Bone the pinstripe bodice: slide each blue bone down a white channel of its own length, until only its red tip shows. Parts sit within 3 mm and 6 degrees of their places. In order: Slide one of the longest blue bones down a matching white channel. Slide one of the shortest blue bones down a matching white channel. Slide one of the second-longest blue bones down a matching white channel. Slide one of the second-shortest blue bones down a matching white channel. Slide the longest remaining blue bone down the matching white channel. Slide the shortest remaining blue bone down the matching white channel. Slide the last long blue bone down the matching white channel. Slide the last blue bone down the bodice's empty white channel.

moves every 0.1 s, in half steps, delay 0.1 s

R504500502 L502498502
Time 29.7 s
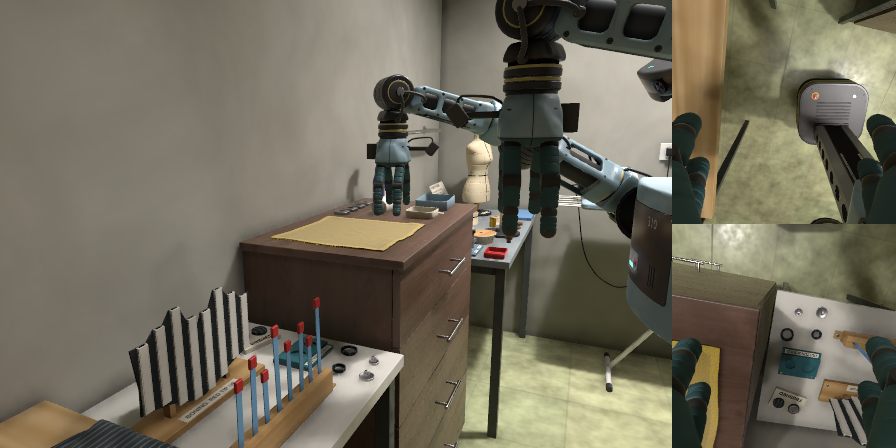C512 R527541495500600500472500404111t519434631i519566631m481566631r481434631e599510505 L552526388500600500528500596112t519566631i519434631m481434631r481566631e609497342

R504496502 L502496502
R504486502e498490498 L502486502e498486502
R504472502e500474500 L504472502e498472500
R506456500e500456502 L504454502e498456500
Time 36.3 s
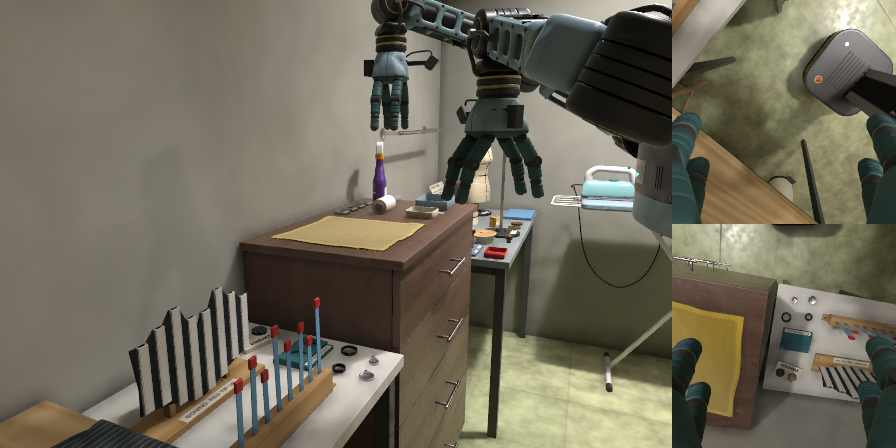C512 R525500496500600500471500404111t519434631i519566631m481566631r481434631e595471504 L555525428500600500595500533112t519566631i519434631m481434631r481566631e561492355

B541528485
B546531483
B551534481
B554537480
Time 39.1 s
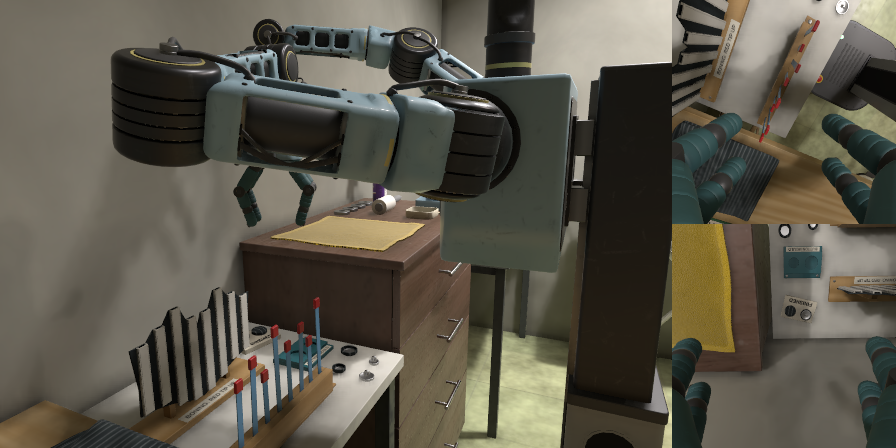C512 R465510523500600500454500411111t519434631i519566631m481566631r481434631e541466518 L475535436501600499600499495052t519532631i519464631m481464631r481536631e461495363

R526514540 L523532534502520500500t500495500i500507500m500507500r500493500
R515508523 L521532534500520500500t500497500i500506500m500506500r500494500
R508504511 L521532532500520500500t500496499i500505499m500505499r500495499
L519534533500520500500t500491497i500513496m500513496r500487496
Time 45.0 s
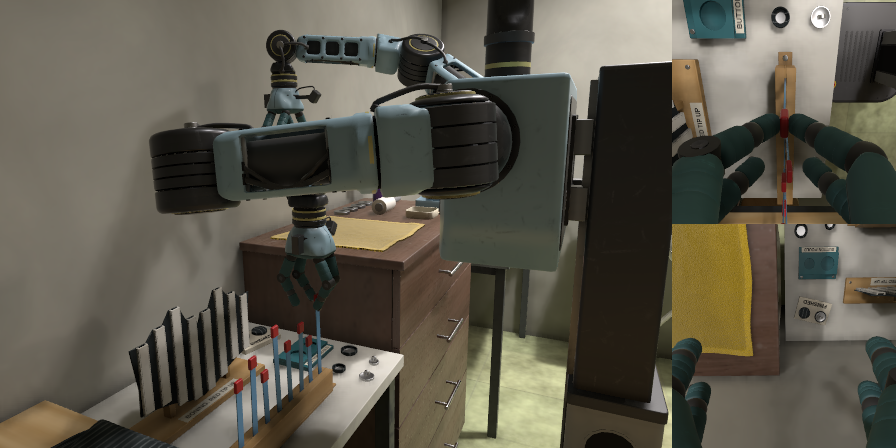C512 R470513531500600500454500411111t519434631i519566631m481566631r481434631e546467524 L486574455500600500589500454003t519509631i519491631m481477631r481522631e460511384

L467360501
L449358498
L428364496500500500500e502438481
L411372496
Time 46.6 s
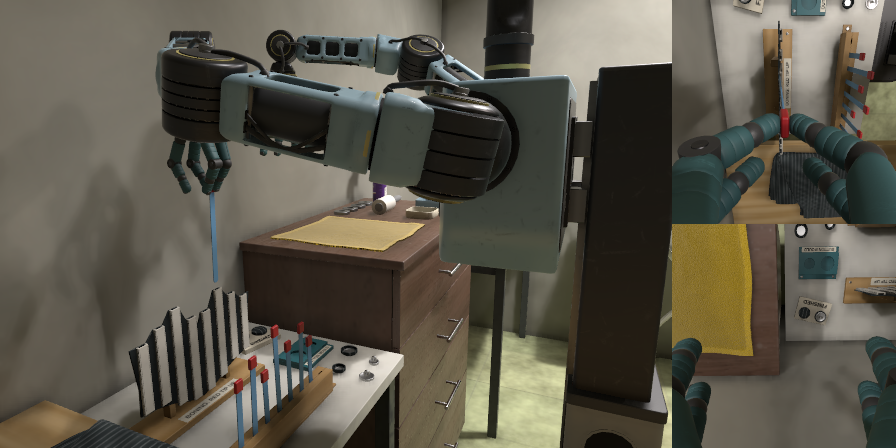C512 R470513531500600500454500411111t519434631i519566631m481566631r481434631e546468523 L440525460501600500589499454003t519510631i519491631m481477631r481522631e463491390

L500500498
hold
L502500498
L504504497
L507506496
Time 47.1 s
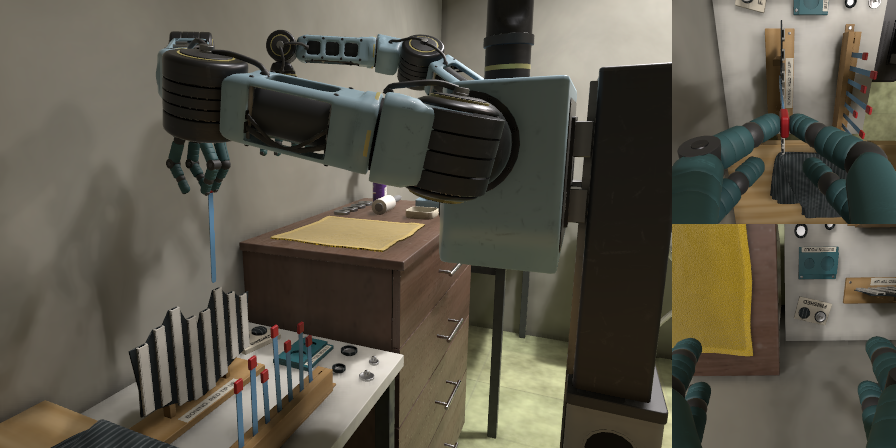C512 R470513531500600500454500411111t519434631i519566631m481566631r481434631e546468523 L439525460500600500589500454003t519510631i519491631m481477631r481522631e463491390

L509510496e499500494
L509512496
L507514496
L505514497
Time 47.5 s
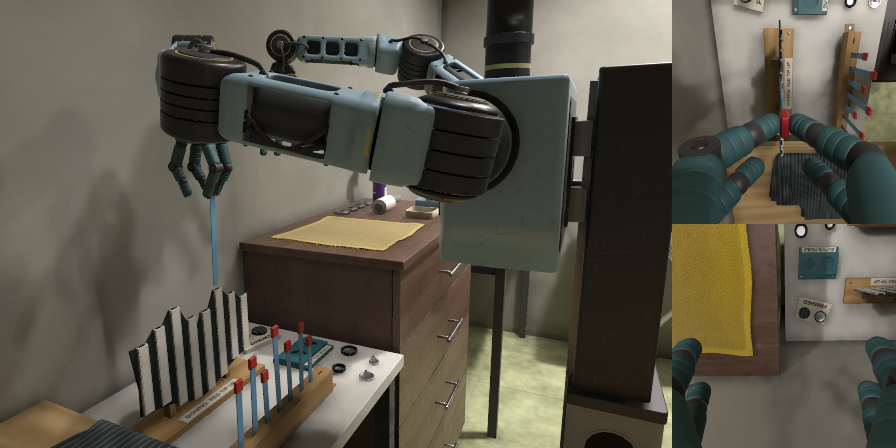C512 R470513531500600500454500411111t519434631i519566631m481566631r481434631e546468524 L440526460500600500589500454003t519510631i519491631m481477631r481522631e462491389

L504516497
L502514498
hold
hold
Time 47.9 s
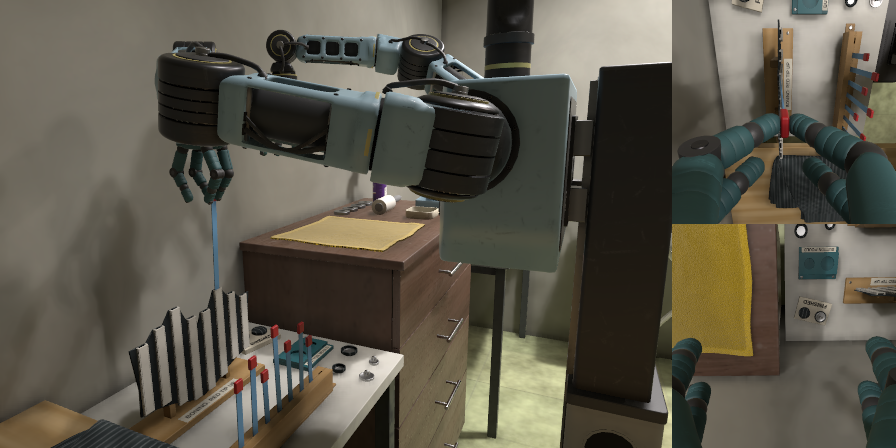C512 R470513531500600500454500411111t519434631i519566631m481566631r481434631e546468524 L441529460500600500589500454003t519510631i519491631m481477631r481522631e462492388

hold
hold
L500512500
L496530501
L493562504
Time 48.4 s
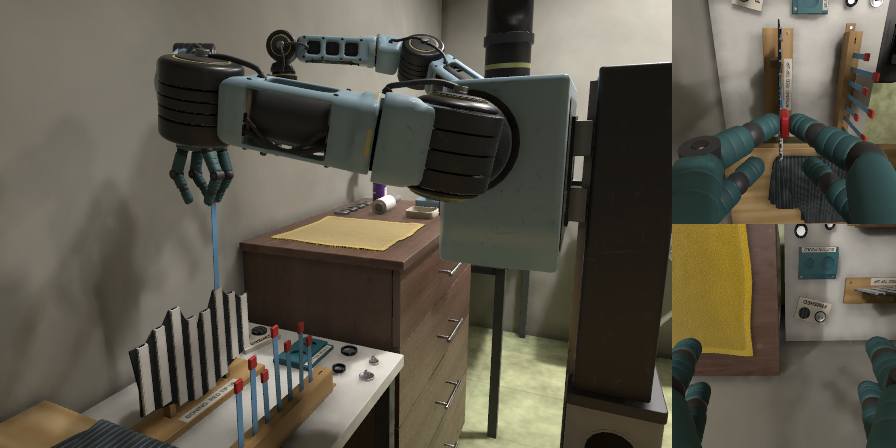C512 R470513531500600500454500411111t519434631i519566631m481566631r481434631e546468524 L440530460500600500589500454003t519510631i519491631m481477631r481522631e462492388

L491588504
L494608501
L496618501e494550493
L502622498
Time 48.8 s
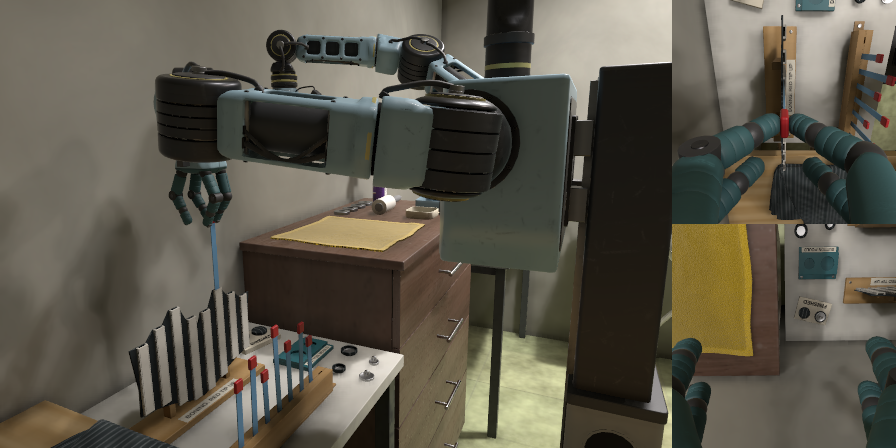C512 R470513531500600500454500411111t519434631i519566631m481566631r481434631e546468524 L439541461500600500589500454003t519510631i519491631m481477631r481522631e461498388

L502620498
L504612497
L502598498
L502576498
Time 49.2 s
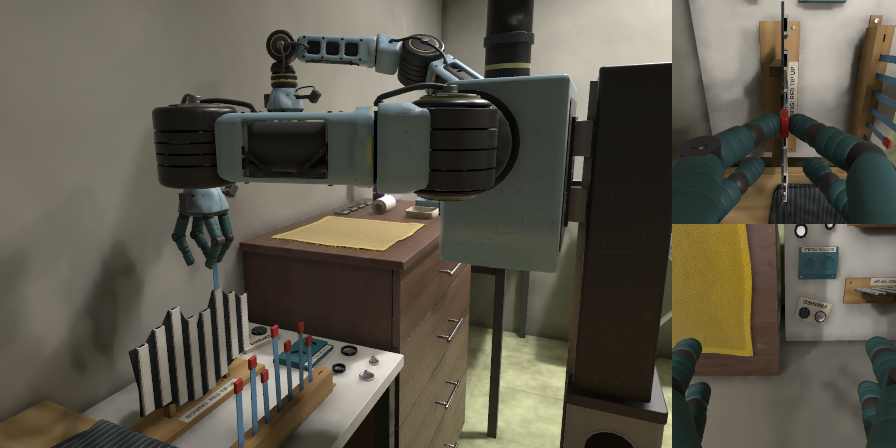C512 R470513531500600500454500411111t519434631i519566631m481566631r481434631e546468524 L439560461500600500589500454003t519510631i519491631m481477631r481522631e460506387

L502552500
L502530500
hold
hold
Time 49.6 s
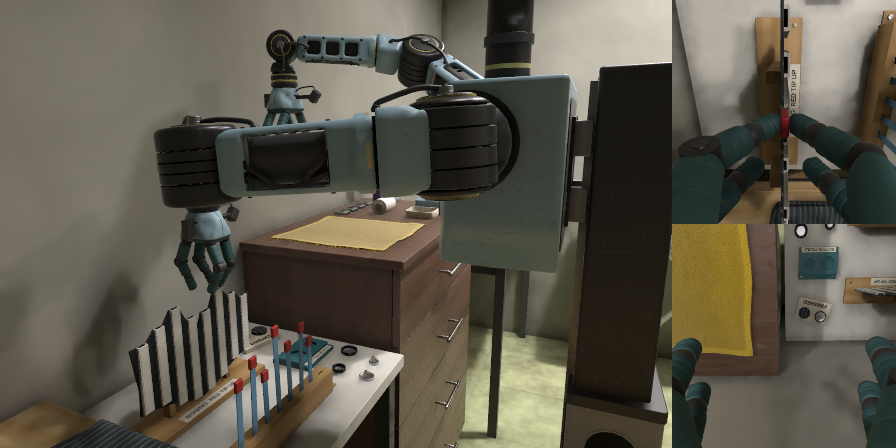C512 R470513531500600500454500411111t519434631i519566631m481566631r481434631e546468524 L439570461500600500589500454003t519510631i519491631m481477631r481522631e460510387

L502500498
hold
hold
L502498498t500499500i500500501
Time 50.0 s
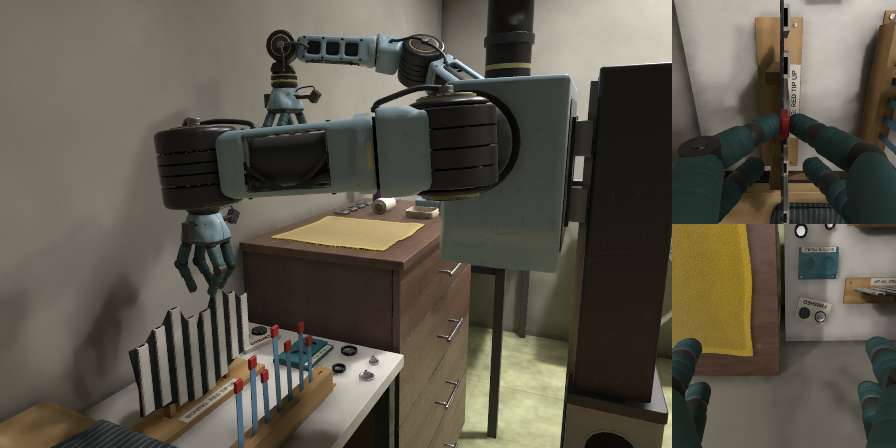C512 R470513531500600500454500411111t519434631i519566631m481566631r481434631e546468524 L439570461500600500589500454003t519510631i519491631m481477631r481522631e460511387

L502490498t500499500i500500501
L505464497t500501500i500499500m500499500r500501500
L513440495t500503500i500497499m500496500r500504500e497468496
L546440485t500505500i500495499m500494500r500506500
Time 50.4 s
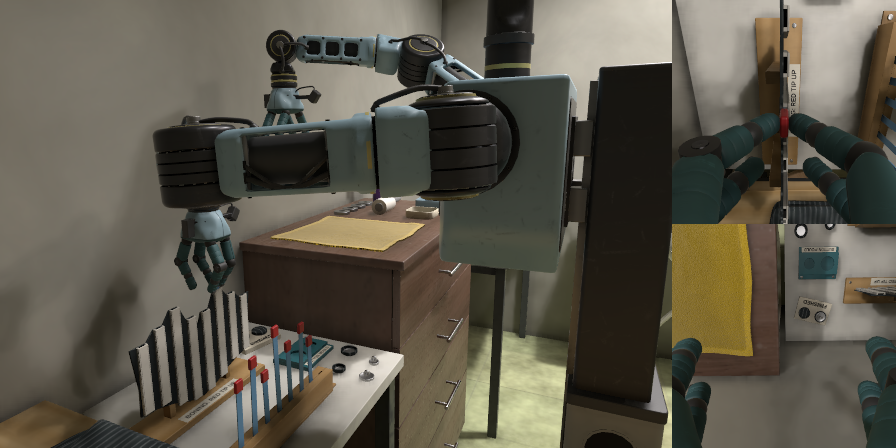C512 R470513531501600500454500411111t519434631i519566631m481566631r481434631e546468524 L439568461500600500589500454005t519511631i519489631m481477631r481523631e460510387

L584458473t500512500i500489500
L615488462i500490500m500499500r500501500
L630510457m500504500r500496500
L634528456m500505500r500495500
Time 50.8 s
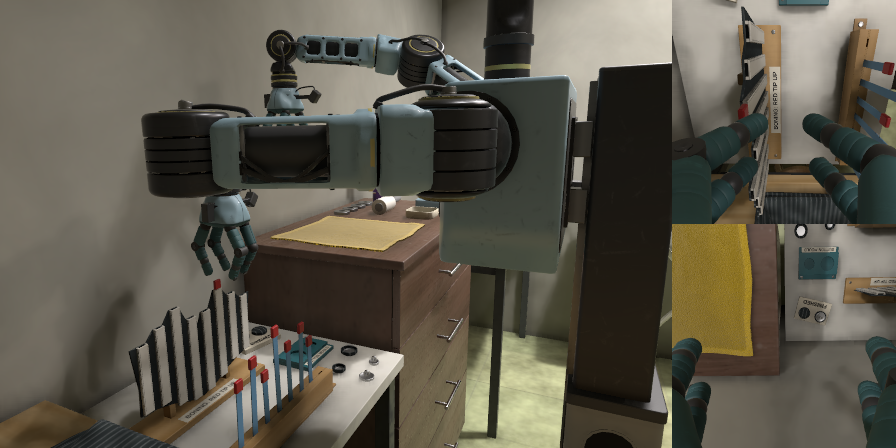C512 R470513531500600500454500411111t519434631i519566631m481566631r481434631e546468523 L451562457499600500589501454026t519522632i519480631m481472631r481527631e459506382

L636538456e499518465
L634548456e500518478
Re496500499 L627560460
L601584467
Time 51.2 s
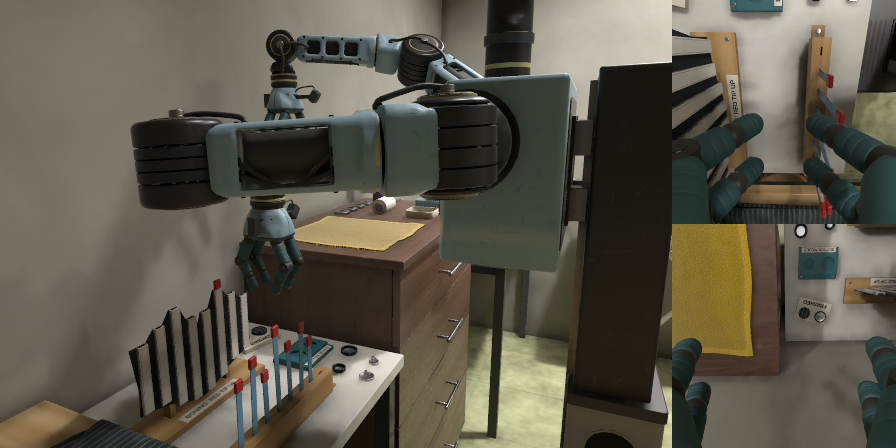C512 R470513531501600500454500411111t519434631i519566631m481566631r481434631e546468524 L471568451499600500589501454029t519523631i519478631m481477631r481523631e459509376

L571604477
L542612485
L521604492
L509584494
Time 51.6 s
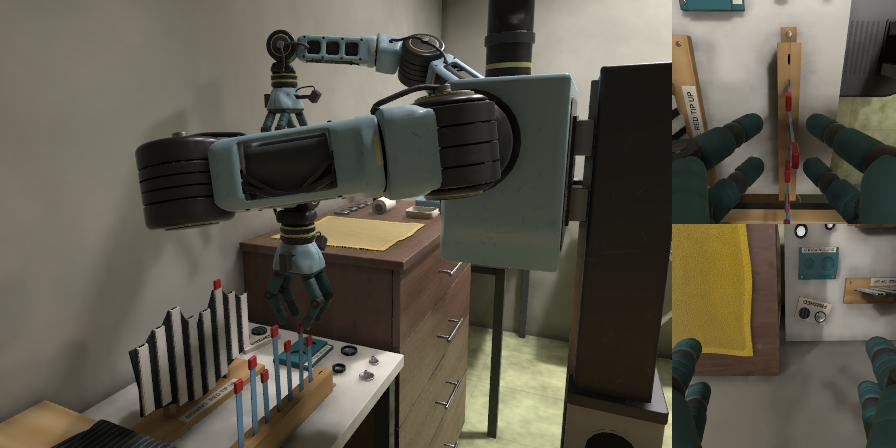C512 R470513531500600500454500411111t519434631i519566631m481566631r481434631e546467524 L482583448499600500589500454029t519523631i519478631m481477631r481523631e459514376

L505560497
L504536497
hold
hold
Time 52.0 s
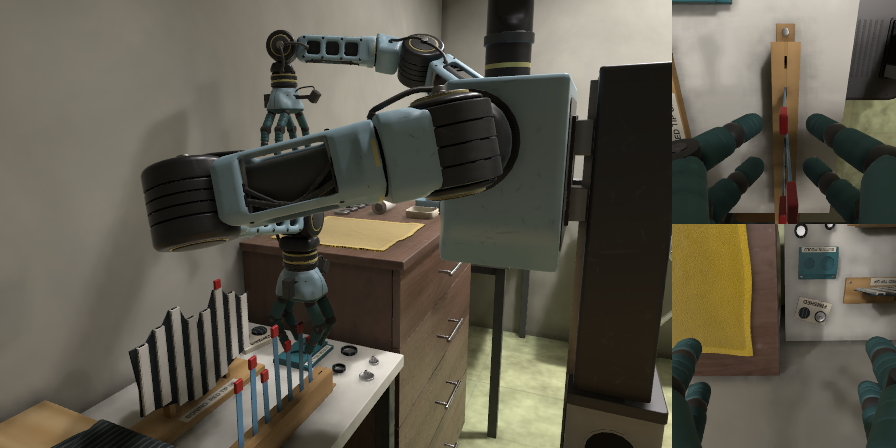C512 R470513531500600500454500411111t519434631i519566631m481566631r481434631e546467524 L482593447500600500589500454029t519523631i519478631m481477631r481523631e460520376

hold
hold
hold
Lt500486500i500508501
hold
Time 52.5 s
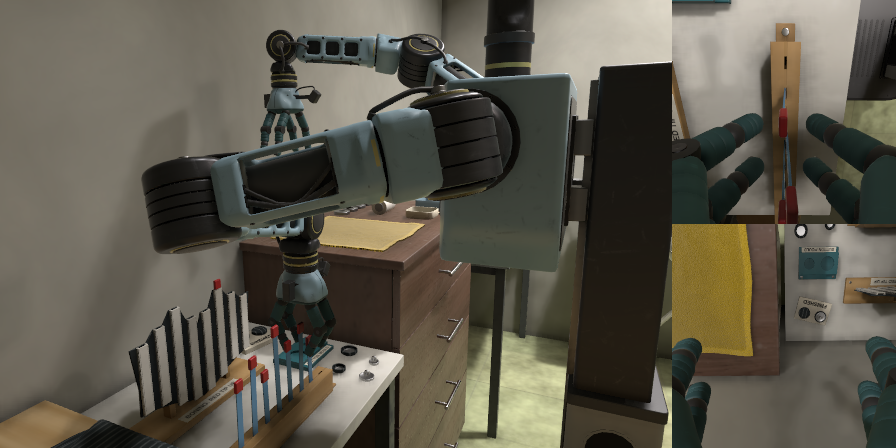C512 R470513531500600500454500411111t519434631i519566631m481566631r481434631e546467524 L482593447500600500589500454029t519523632i519478631m481477631r481523631e461520376

Li500509501
Li500508499
Li500506499
hold
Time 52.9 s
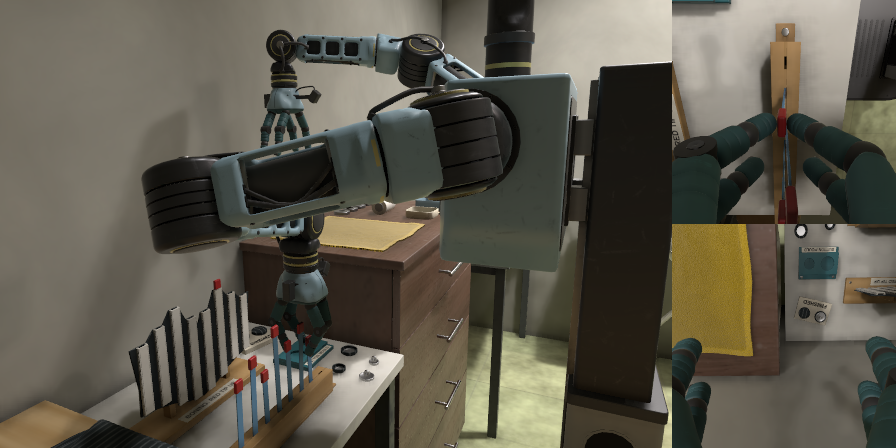C512 R470513531500600500454500411111t519434631i519566631m481566631r481434631e546467524 L482593447500600500589500454005t519509631i519488631m481477631r481523631e461520376

hold
Lt500500499i500504500
Li500505499
Lt500500498i500506499
Lt500499498i500505498
